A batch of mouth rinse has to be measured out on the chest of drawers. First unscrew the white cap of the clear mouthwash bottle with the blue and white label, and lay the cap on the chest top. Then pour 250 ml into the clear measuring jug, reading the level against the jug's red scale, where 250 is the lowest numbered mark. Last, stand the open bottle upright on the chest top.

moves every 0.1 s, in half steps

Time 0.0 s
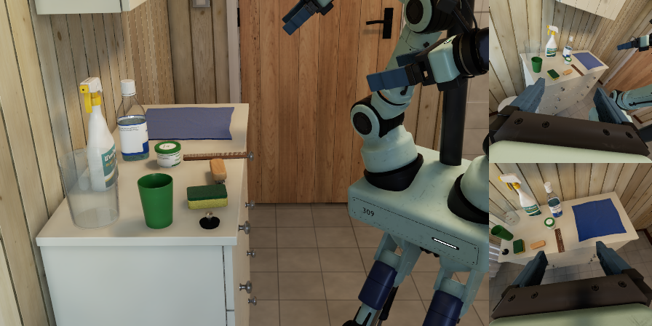C524 R527560607428569506505496600094e598540537 L560557474431535564564489576094e661537482

L500500500500500500460
R495504502499500502500 L500500500492504507460
R487508505496500503500 L500500500479512521462
R468520511492502507500 L500500500455522540500
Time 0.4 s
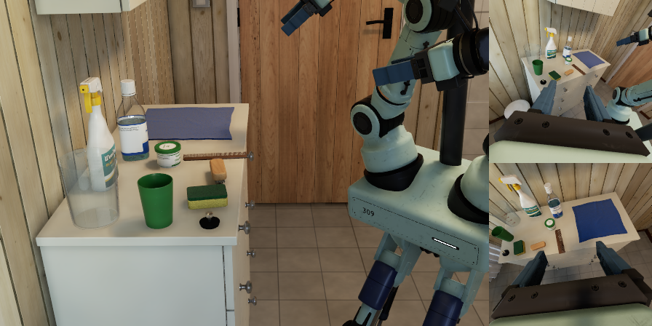C524 R525560607427568505505498600094e598540538 L560557474431535564568501573053e661537482

R449534517490504511500 L500500500435532559500
R431548522487504513500 L500500500422540573500
R419558524484504514500 L500500500417544577500
R411564523483502512500 L500500500416544579500
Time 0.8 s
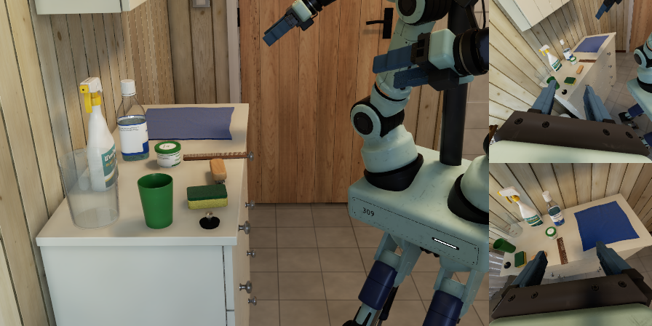C524 R512570611422562501507507599094e595536544 L560557474431535564568562539053e661538481

R408566519485502508500 L500500500414544578500
R406568514487502503500 L499500502414544578500
R406570509490500502500 L500500500414544578500
R407568503493498501500e443484566 L500500500416544579500
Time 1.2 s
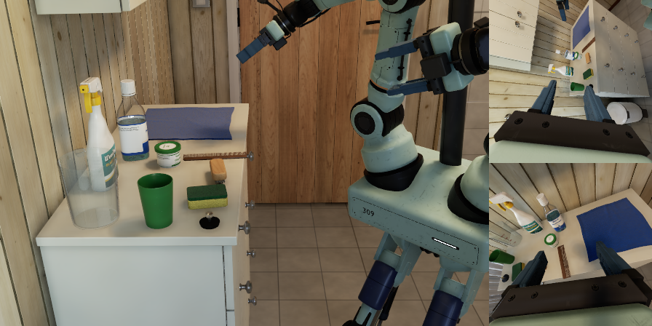C524 R495583614421561496507516599094e587532557 L560557474432536564529593479053e662538480

R405568498496496500500e439488564 L500500500416544579500
R405566493500494500500 L500500500414544580500e508508488
R403566488502492501500 L500500500414544580500
R404564482504490502500 L500500500414544578500
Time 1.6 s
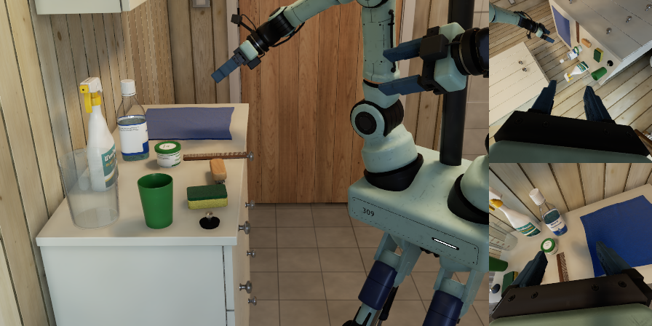C524 R477595612421561492503516599094e576530569 L560557474431535564471567432053e663539479

R404562477505488503500 L500500500416542579500
R402558472508488506500 L498500499416542579500
R402554467511486510500 L500500500416544579500
R403552461512484512500 L501500498422540571500
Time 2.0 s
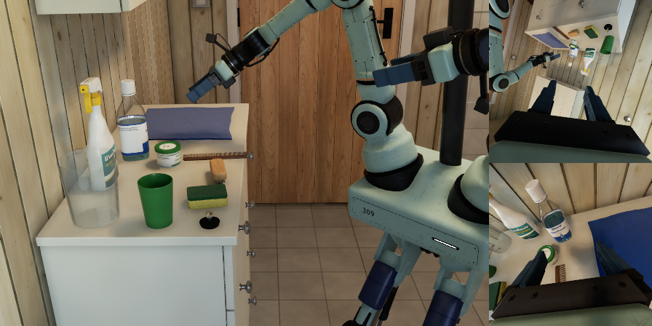C524 R459606607420558489494511599094e564532581 L560557474431535564432501426053e664540477

R401548456513480515500 L500500500436532558500
R407542454512480517500 L500500500458520540500
R416536454511480519500 L500500500480510519500
R435526461509484518500
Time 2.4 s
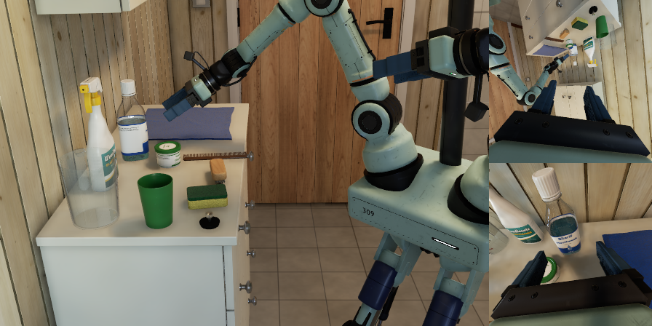C524 R443615599416551482481503598094e550538590 L560557474431535563428468439053e664541476

R455516473506490514500
R474506485504494511500 L500500500500500500500
hold
hold
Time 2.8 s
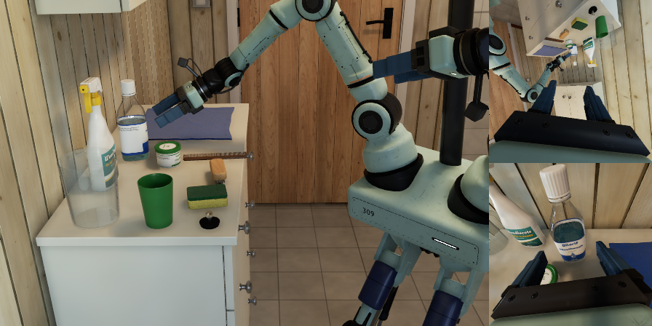C524 R438616596414547480477500597094e545541592 L560557474431535563428468439053e664541476

R500498500500500500500
hold
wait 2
R494502499 L498502504496502500500
R487508496 L495502506491504500500
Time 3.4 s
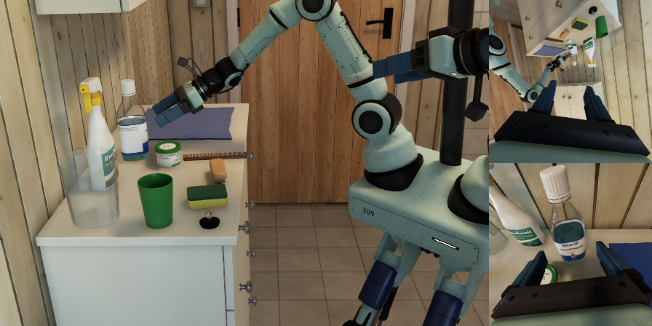C524 R438616596414547480477500597094e545541592 L560557474431535563427468439053e664541476

R473516491 L487502513483508503500
R461524489 L481502520476510504500
R448528488 L477504524467514504500
R442532487 L475504528462516504500
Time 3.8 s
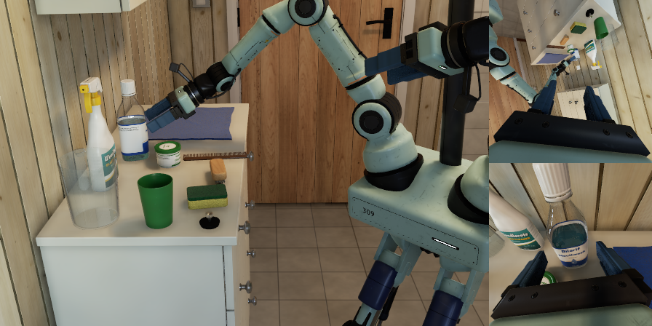C524 R431620594414547480477500597094e539545594 L557557477435543562425458449053e661540477

R443530485 L472506529462518506500
R448528488 L471504528462518506500
R459522489 L471504528462520506500
R468518493e476526513 L472504529462520506500
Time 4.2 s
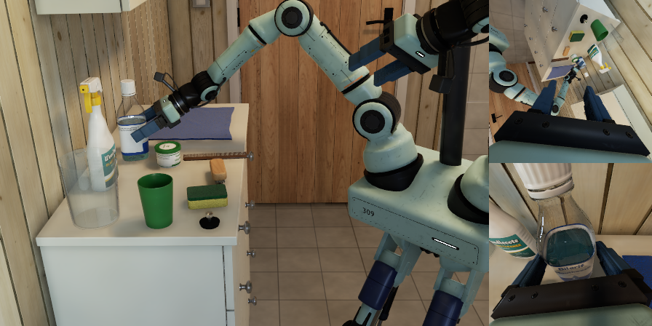C524 R421625592414547480477500597094e531552596 L552558483440557557421446471053e655538479

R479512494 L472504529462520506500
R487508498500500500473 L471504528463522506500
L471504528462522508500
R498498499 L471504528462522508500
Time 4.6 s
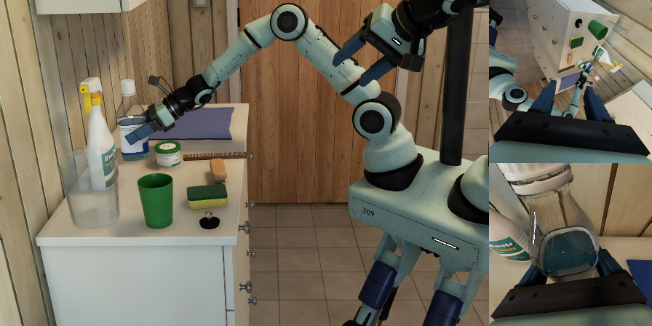C524 R418627591414547480477500597073e529555598 L547559488445567550421438497053e649536481

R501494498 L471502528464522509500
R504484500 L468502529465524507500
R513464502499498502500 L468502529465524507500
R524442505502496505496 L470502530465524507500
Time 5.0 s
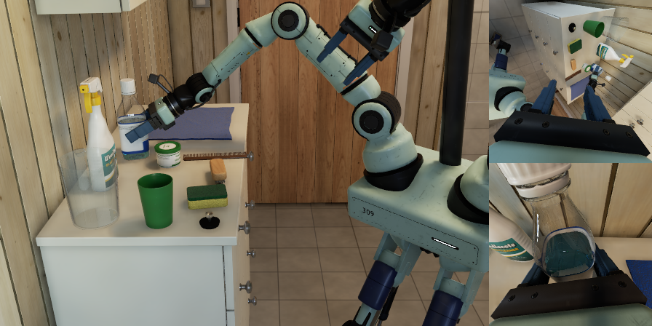C524 R419624591414547480477500597073e530553598 L541560493448575541426437524053e642534484

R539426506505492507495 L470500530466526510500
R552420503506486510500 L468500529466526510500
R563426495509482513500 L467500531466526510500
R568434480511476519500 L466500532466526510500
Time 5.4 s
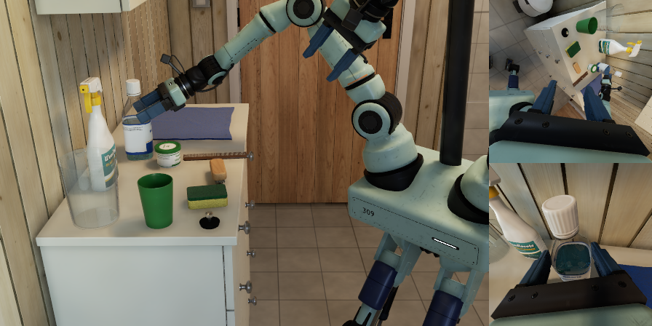C524 R428610592413542475470494595076e541545594 L535560499450581532436441549053e636533488

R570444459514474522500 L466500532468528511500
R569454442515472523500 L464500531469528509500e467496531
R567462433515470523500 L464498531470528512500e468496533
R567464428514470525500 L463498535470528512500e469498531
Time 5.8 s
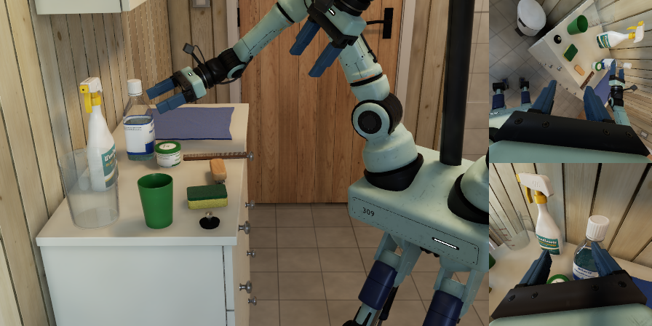C524 R441601582413532463455480587068e551538589 L528559505450583524451450571053e629533493

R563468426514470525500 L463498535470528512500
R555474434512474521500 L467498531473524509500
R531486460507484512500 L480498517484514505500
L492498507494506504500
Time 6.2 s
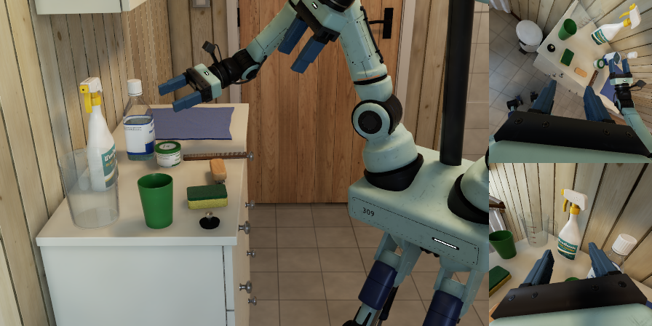C524 R451596570416524451446467577068e557535585 L522559511448584518465461585053e624533498

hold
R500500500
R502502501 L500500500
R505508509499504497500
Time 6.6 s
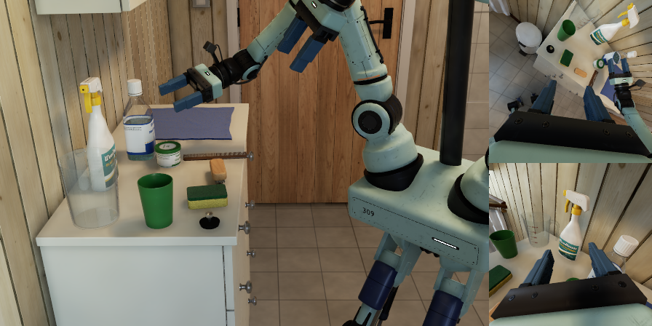C524 R451596570416524451445467577068e557535585 L522559511447583518466461586053e624533498

R510516521497508496514
R519532538494514490500
R525546553491520487513
R522554564487528482500
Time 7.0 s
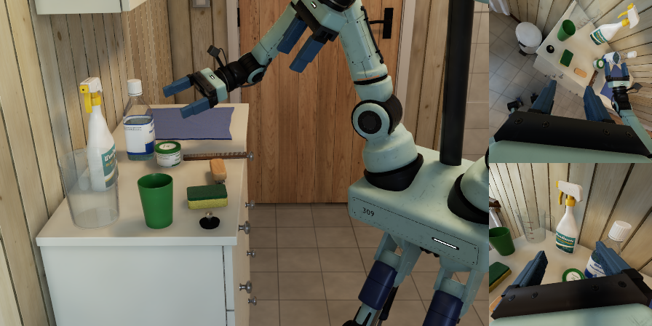C524 R454601576414527457450472582094e557534585 L522559511447583518466461585053e624533498

R513556564486530479500
R492552556486532478500
R472542547486532478500
R455534536486534479500
